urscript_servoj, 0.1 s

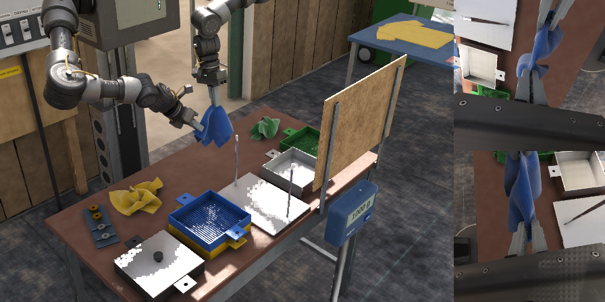R joints 66 35 -99 112 -30 -18 53, 452 -39 205, 15 66 -73, 98 0 20, 10. L joints 96 4 -112 114 -71 -15 108, 451 47 268, 22 -2 -98, -98 0 -22, 2. Torso joints 924. Base. Camera 1512 -998 1049, -58 60 -55, 72 70 1
servoj([1.1605, 0.6095, -1.7344, 1.9483, -0.5234, -0.3069, 0.9214]) # right
rq_move(233) # right
servoj([1.6741, 0.0777, -1.9496, 1.9865, -1.2359, -0.2655, 1.8854]) # left
rq_move(250) # left
set_torso([0.924])
set_base([0.000, 0.000, 0.0000])

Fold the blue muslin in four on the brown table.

servoj([1.0741, 0.6351, -1.7169, 1.8867, -0.3860, -0.1863, 0.7875]) # right
rq_move(242) # right
servoj([1.7136, 0.0365, -1.9742, 1.9748, -1.2359, -0.2207, 1.9191]) # left
rq_move(255) # left
set_torso([0.927])
set_base([0.000, 0.000, -0.0006])
